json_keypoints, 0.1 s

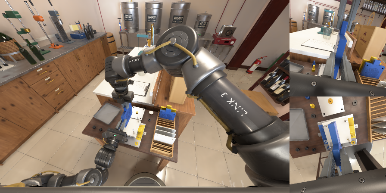R 503 119 1143, 0 0 -100, -26 -96 0, 13. L 445 135 1074, 96 -27 0, -27 -96 0, 14. Base. Head 0 46. Camera 131 0 1616, 70 0 -72, 0 -100 0
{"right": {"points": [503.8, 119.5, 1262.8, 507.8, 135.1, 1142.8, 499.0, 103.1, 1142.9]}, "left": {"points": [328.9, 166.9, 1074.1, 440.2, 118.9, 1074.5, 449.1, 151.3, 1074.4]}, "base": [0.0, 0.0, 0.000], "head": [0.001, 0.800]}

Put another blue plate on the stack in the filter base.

{"right": {"points": [503.8, 119.5, 1262.7, 510.6, 145.4, 1142.7, 496.3, 93.1, 1142.8]}, "left": {"points": [328.7, 166.9, 1074.1, 441.6, 125.2, 1074.6, 447.0, 144.5, 1074.5]}, "base": [0.1, 0.0, 0.000], "head": [0.000, 0.800]}
